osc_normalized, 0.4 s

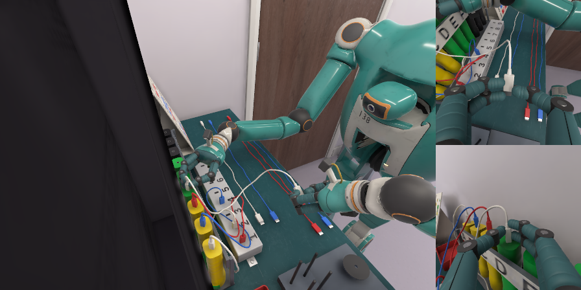R 713 -117 198, 83 56 1, 56 -83 -2, 3, tips 0 -12 145, 12 7 146, -12 10 147. L 479 41 171, 8 -70 -71, -100 -8 -3, 9, tips 0 14 129, 12 -13 132, -12 -11 132. Base. Camera 808 253 633, -34 -68 -65, -88 47 -4

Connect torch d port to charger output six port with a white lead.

[0.002, 0.000, -0.017, 0.000, 0.000, 0.000, 0.91, 0.000, -0.208, 0.113, 0.000, 0.195, 0.082, 0.000, 0.187, 0.080, 0.000, 0.000, 0.000, 0.000, 0.000, 0.000, 1.00, 0.000, 0.000, 0.000, 0.000, 0.000, 0.000, 0.000, 0.000, 0.000, 0.000, 0.000, 0.000]
